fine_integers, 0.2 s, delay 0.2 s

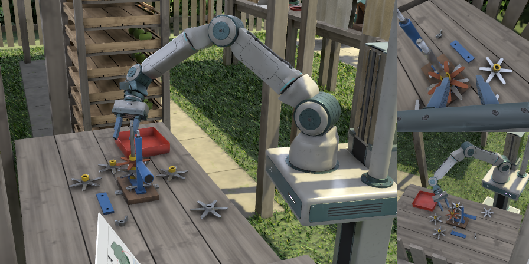R 630 -212 156, 30 64 -71, 91 -42 0, 46. Camera 668 1321 791, -17 -91 -38, -98 18 1
63010,-21214,15572,-21756,-13903,-8959,4558

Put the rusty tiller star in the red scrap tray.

59932,-17907,11774,-21114,-14585,-8672,4558
